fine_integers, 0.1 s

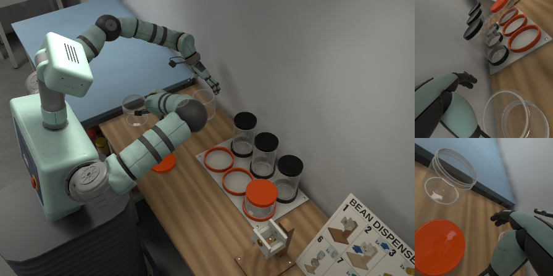R 442 115 99, -1 -7 -100, 58 81 -6, 81, tips 13 -28 92, 18 107 93, 3 108 94. L 651 160 137, 0 0 -100, -41 91 0, 81, tips 13 28 93, 18 -107 93, 3 -107 94. Base. Camera 7 -872 1173, 37 57 -74, 84 -54 0
44205,11451,9941,9589,29740,-1061,8060,1259,-2795,9231,1811,10674,9264,327,10760,9354,65142,15953,13732,-6532,30715,33,8060,1300,2769,9290,1774,-10653,9265,343,-10666,9413,0,0,0

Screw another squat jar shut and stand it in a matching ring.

42025,13620,7387,8331,30319,-141,8059,1219,-2844,9265,1810,10671,9269,334,10790,9380,65165,15968,13732,-6535,30710,53,8060,1238,2755,9274,1765,-10719,9222,355,-10682,9416,6,-8,0
